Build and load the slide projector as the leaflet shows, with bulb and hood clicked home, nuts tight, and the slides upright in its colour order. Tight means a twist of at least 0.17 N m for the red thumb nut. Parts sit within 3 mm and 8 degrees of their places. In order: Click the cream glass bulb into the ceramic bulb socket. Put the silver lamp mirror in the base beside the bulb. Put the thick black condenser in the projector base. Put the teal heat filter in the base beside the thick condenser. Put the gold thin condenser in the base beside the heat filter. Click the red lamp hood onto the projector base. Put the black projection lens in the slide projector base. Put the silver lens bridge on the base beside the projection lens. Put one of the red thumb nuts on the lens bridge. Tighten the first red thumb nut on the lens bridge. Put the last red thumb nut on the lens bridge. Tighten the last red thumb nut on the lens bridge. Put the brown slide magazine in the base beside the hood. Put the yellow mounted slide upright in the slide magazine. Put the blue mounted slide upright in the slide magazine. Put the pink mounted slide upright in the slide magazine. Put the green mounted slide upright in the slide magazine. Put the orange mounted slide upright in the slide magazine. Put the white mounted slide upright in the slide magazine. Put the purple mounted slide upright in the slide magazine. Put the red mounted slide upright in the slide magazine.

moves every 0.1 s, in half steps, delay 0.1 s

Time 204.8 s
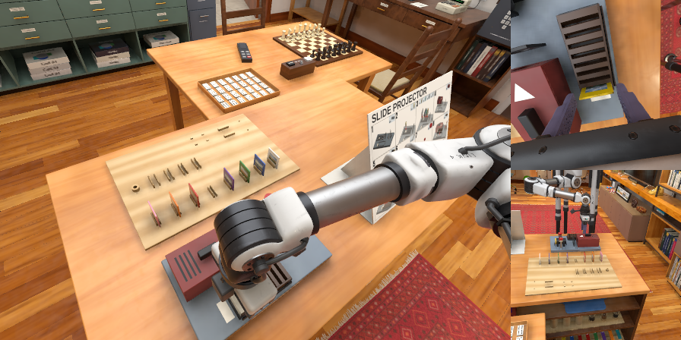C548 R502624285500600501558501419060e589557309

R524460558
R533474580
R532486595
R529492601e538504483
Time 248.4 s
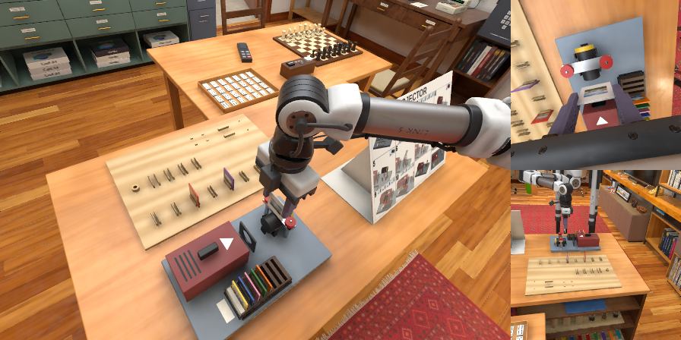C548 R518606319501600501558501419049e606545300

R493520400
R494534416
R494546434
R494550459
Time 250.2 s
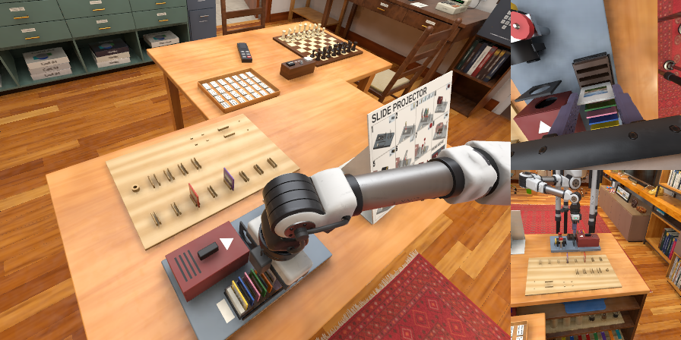C548 R516624295500600501558501418049e605552302

R498512499
R498512499
R499510497
R499510497
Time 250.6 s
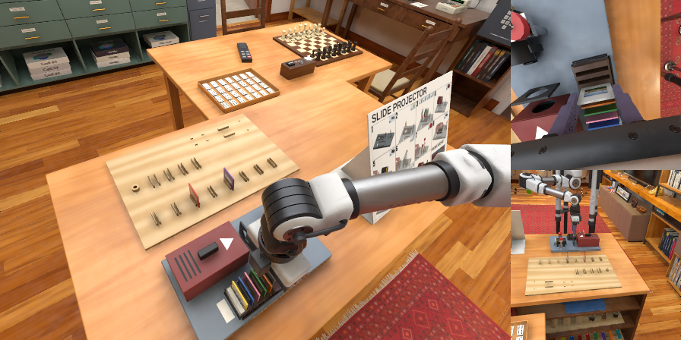C548 R516627295501600502558501418049e605553302

R498512499
R498508499
R498504499
R498502499499500502514
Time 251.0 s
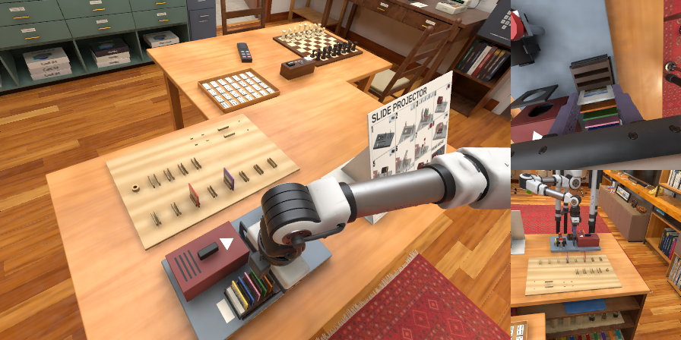C548 R516629295501600501558501418049e605554302

R498500499499500502511
hold
hold
hold
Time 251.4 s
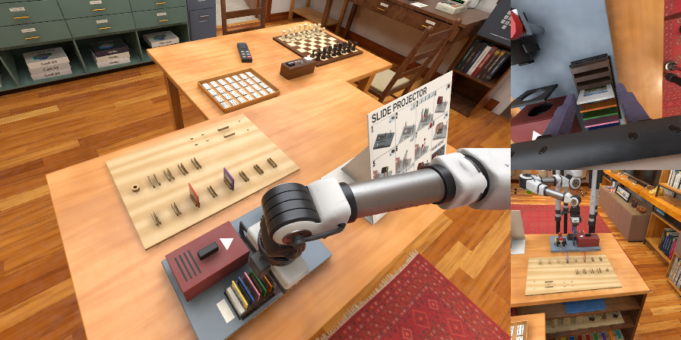C548 R516629295500600501558501418060e605555302

hold
hold
hold
R500486500
R499470502500500500506
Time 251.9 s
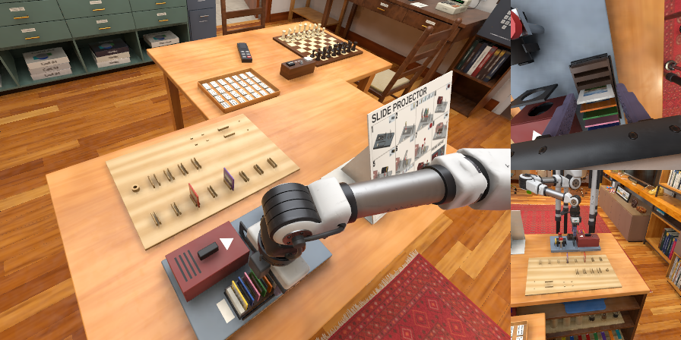C548 R516629295500600501558501418060e605555302

R497454510
R493446523
R481450551
R471464577
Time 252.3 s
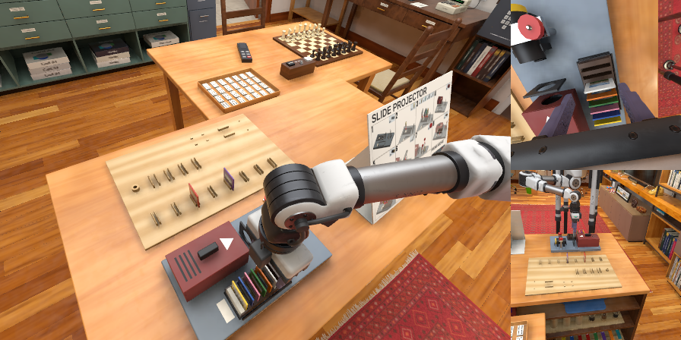C548 R515620297500600501558501418066e605550301

R465482594
R462494600
R461502601
R461506601
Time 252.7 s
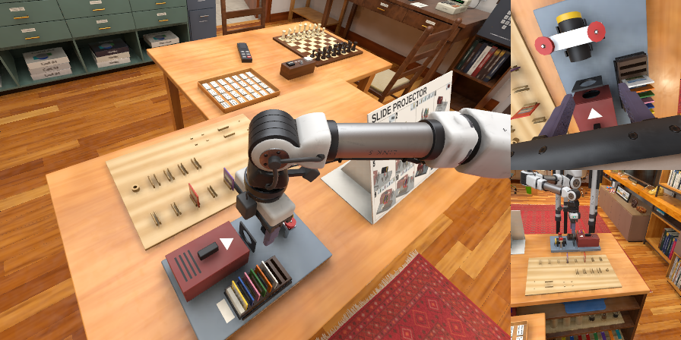C548 R508614316500600501558501418066e598548305

R461508601
R461510601
R464510601
R464512596
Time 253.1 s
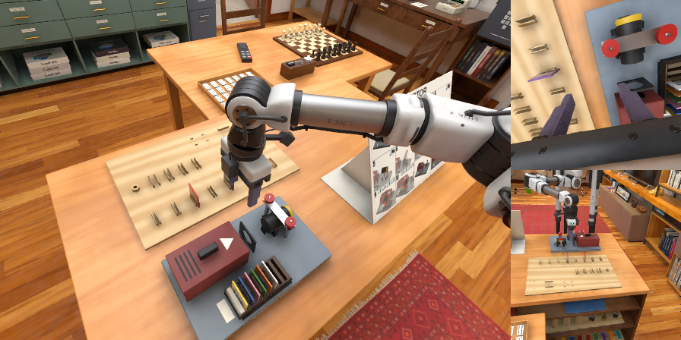C548 R499615338500600500558500418066e586550310

R468516585501498498500
R472522571
R481532551
R490538533
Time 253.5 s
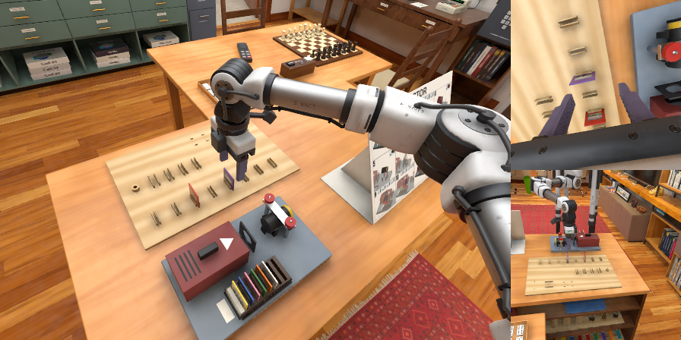C548 R493618357500600499558499419066e572553313

R496534516
R498526504502500501500
R500514500
hold
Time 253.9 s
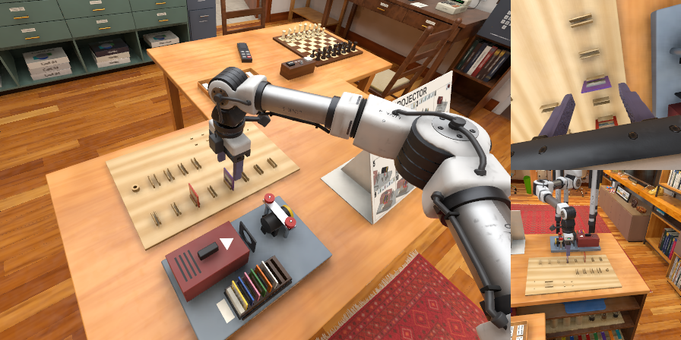C548 R491625361500600500558500419066e568557314

hold
R500512500
R498522499501500503500
R498528499
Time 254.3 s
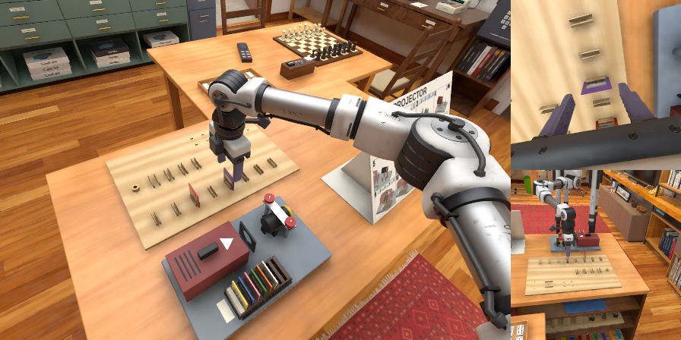C548 R491627361500600501558500419066e568558314

R500528500500500500500
R498524499
R500518500
hold
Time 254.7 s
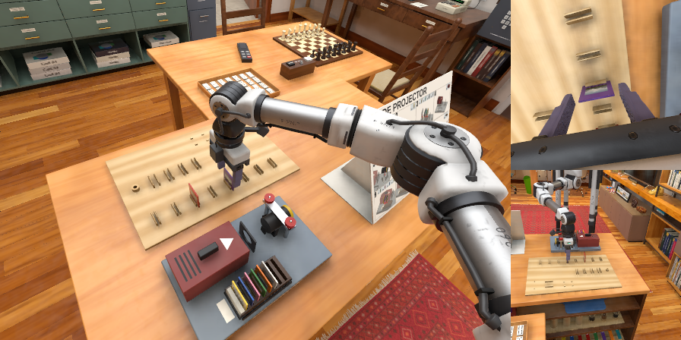C548 R491632361499600501558501419066e568561314

hold
R500500500500500500479
hold
hold
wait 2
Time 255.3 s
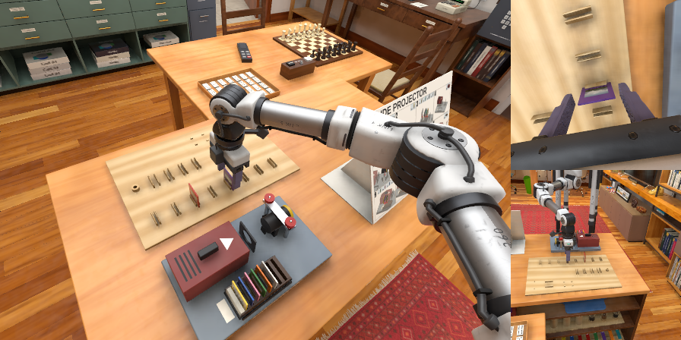C548 R491634361499600501558501419065e568561314

hold
hold
hold
R500486500500500500495
R502470496
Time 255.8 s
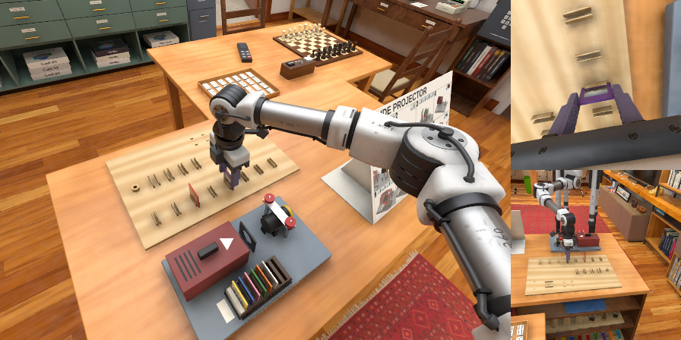C548 R491633361499600501558501419049e568561314

R508458484e524484497
R516452465
R526456441
R534462421
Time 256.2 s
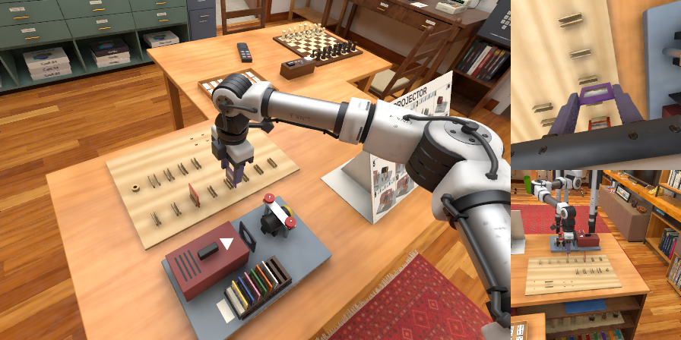C548 R493624356499600501558501419049e573558313

R538470409
R540474406
R542476405
R543476403497502501500
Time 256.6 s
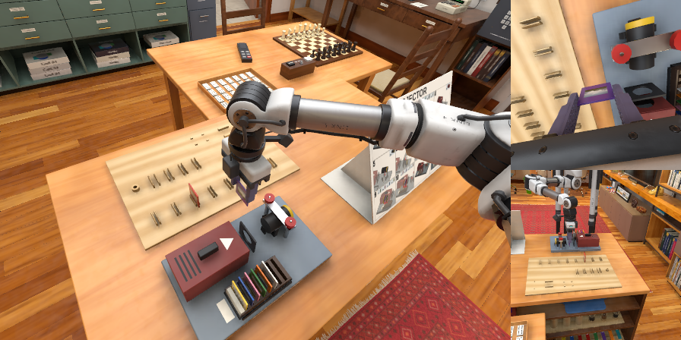C548 R502618336499600502558502419049e587552310

R543476403
R542478402e551488475
R540484406e549494476
R541492408
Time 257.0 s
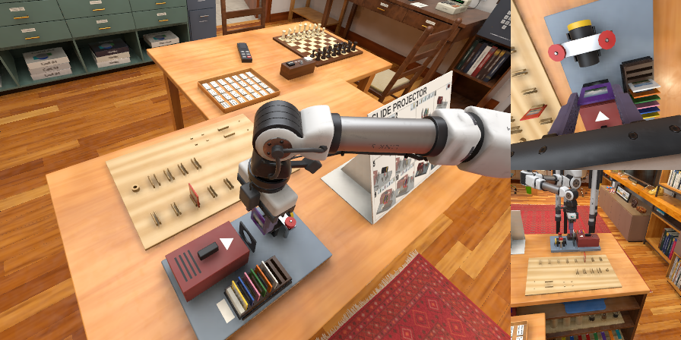C548 R511613315499600501558502418049e600548304

R535504419
R528518433
R519532454
R511538474
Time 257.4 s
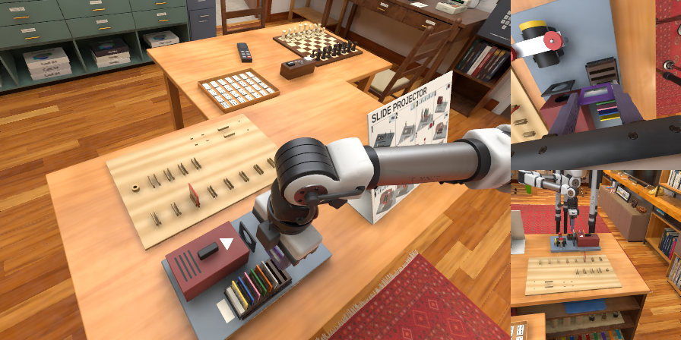C548 R518615299499600501558501418049e608548299

R504534488
R501526498
R500514500
hold
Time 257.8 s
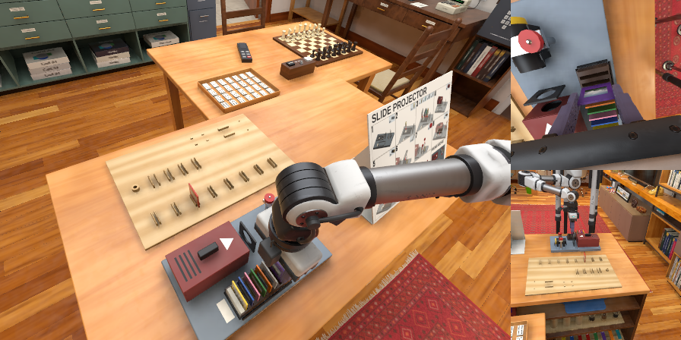C548 R519622297499600501558501418049e609551299

hold
hold
R500504500501500498500
R500508500502500496500
R500510500
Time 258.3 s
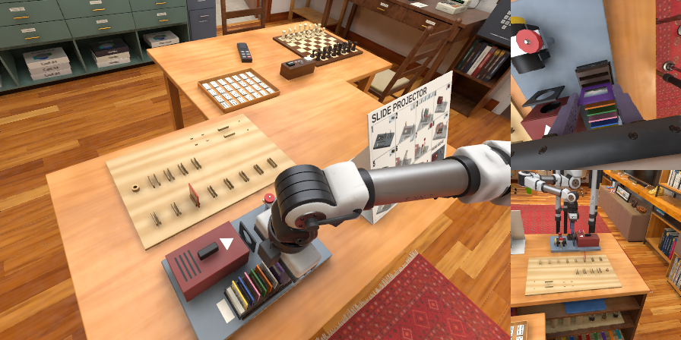C548 R519623297500600501558501418049e609551299

R500510500
R500512500
R500512500
R500510500
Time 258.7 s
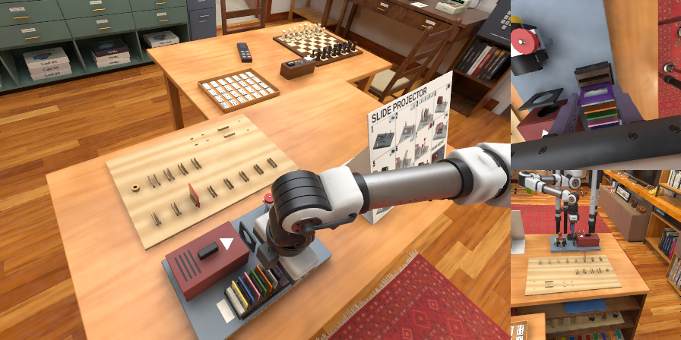C548 R519625297501600501558501418049e608552300

R500510500
R500512500
R500512500
R498510499
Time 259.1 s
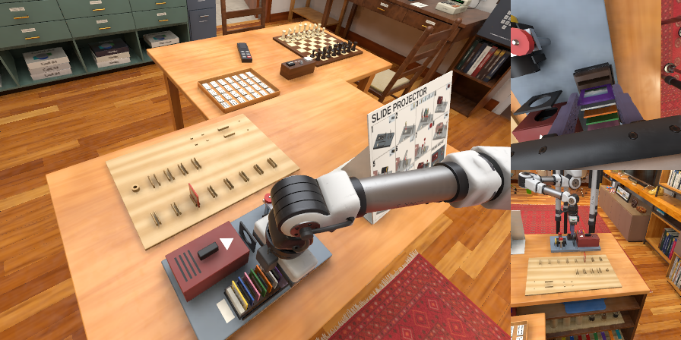C548 R519627297501600501558501418049e608553300

R498508499
R500506500
R500504500500502500514
R500500500500502500511
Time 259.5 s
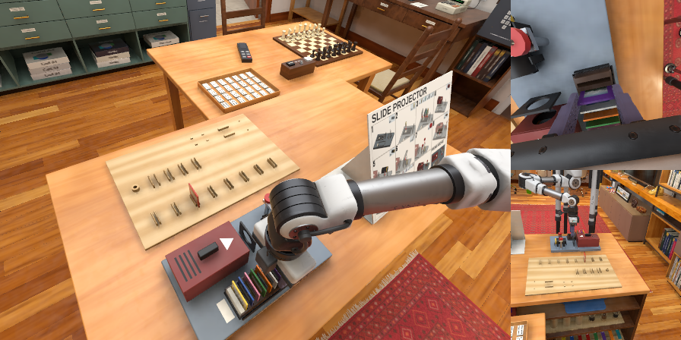C548 R519629297501600502558501418049e608554300

hold
hold
hold
hold
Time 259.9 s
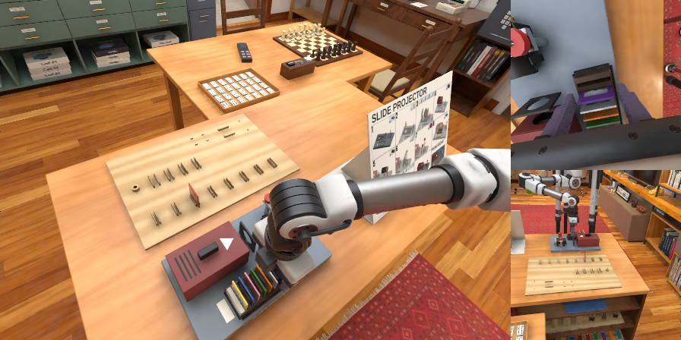C548 R519629297501600502557501418060e608554300

hold
hold
hold
R500486500
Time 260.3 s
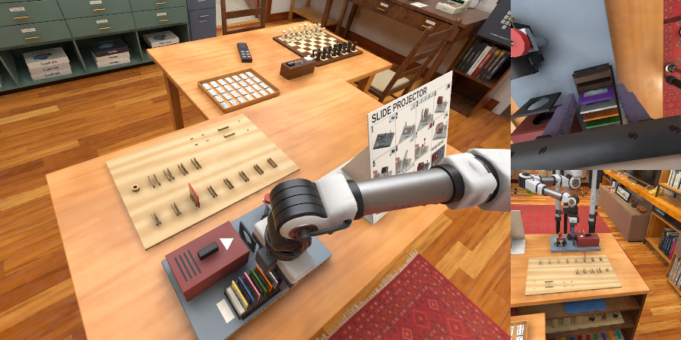C548 R519629297501600502557501418060e608554300

R499472502500500500506
R494458512
R485454528
R472464553
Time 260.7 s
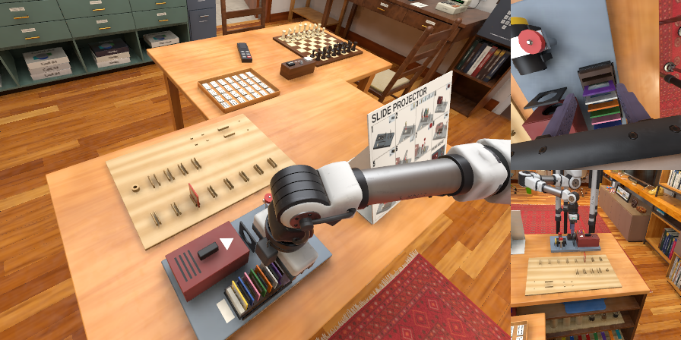C548 R518622299501600502557501418060e608551300

R461478576
R447490585500498500500
R438498585
R430500579e430514531
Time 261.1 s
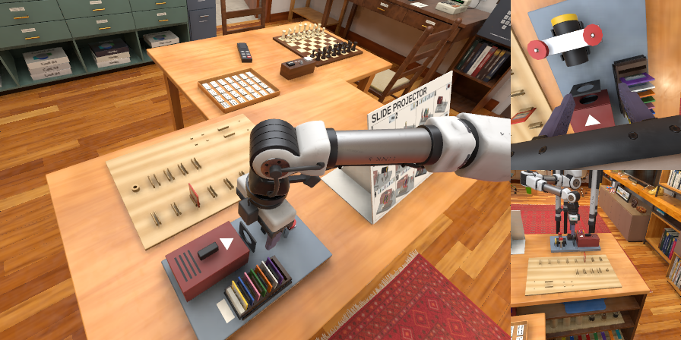C548 R508617315501600501558500418066e600549304

R424500573
R419500569
R417502565501500503500
R416502562
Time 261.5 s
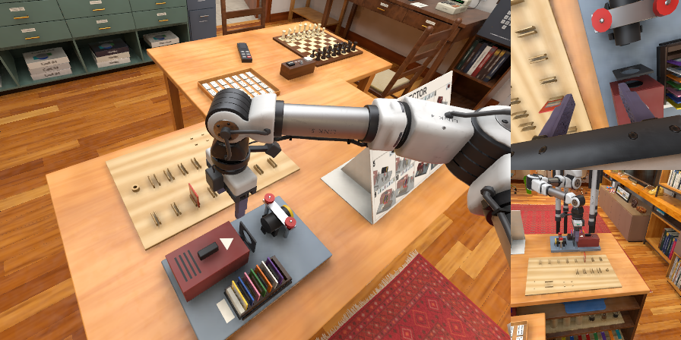C548 R492617331501600501558500418066e583551311

R417504556
R424510546
R435518539502498501500
R454528528
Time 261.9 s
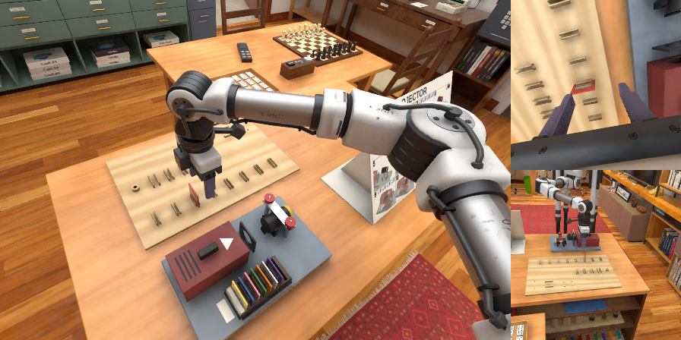C548 R475618342500600500558500418066e564553314

R473534518
R486532509
R496524503
R500514500
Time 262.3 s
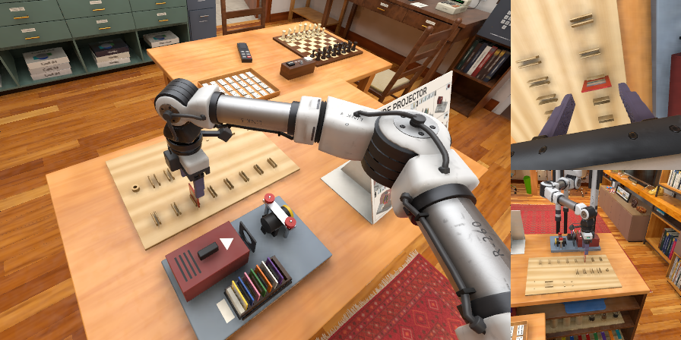C548 R470625346500600501558501419066e555557314

hold
hold
hold
R500510500
R500520500497500501500
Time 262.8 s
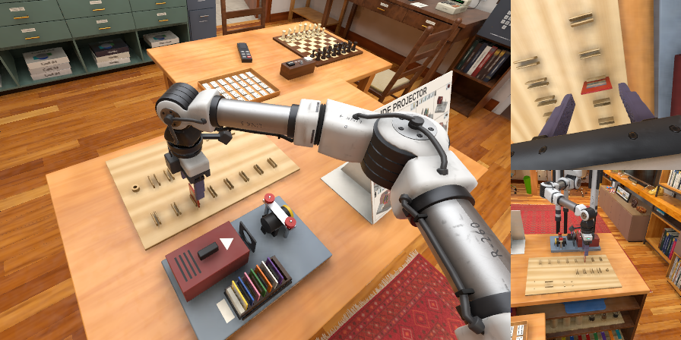C548 R470626346499600501558501419066e555558314

R499526497
R499528497
R500524500
R500516500
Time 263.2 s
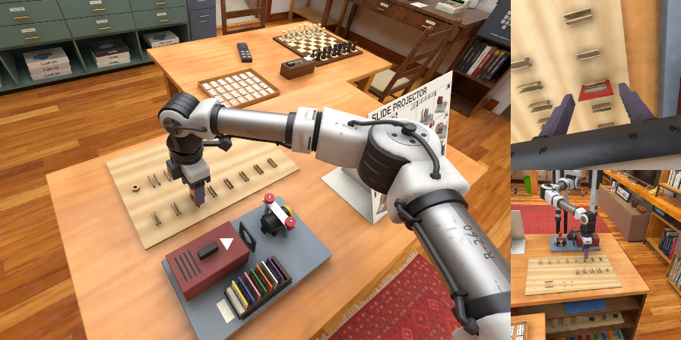C548 R470632345499600500558500419066e555561314

R500508500
hold
hold
R500500500500500500479
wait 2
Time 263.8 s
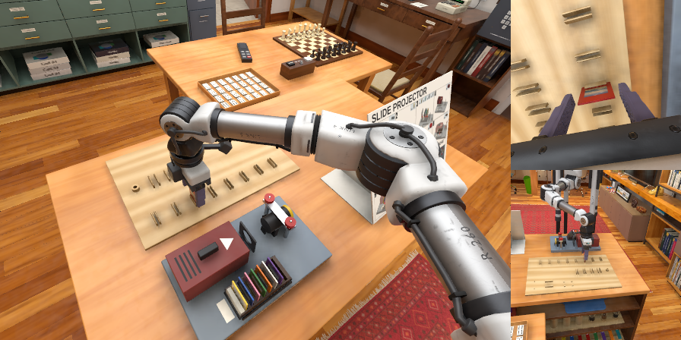C548 R470633345499600500558500419066e555562314

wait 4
R500500500500500500495
hold
hold
R500484500
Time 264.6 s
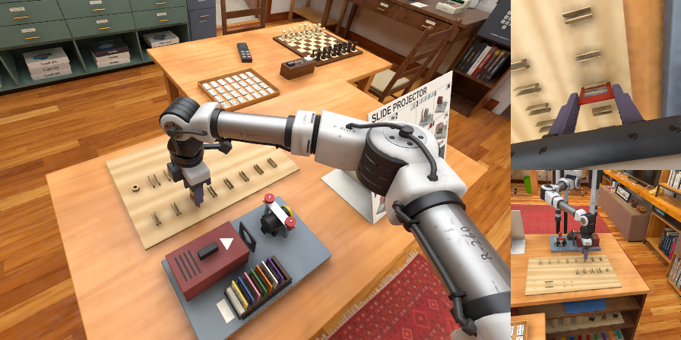C548 R470633345499600500558500419049e555562314

R501468498
R509450496
R519438490
R542436475
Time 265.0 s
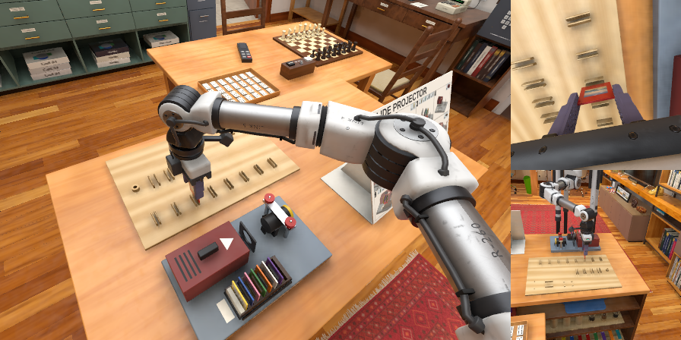C548 R471625345499600500558501419049e556558314

R565442461501502498500
R582456450
R589472445
R593486442
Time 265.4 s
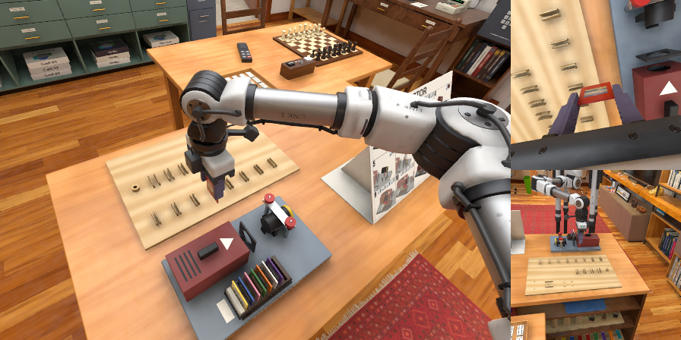C548 R486614336499600501558501418049e571551313

R592494439e599500474
R589498433e597500469
R584500429
R576502422
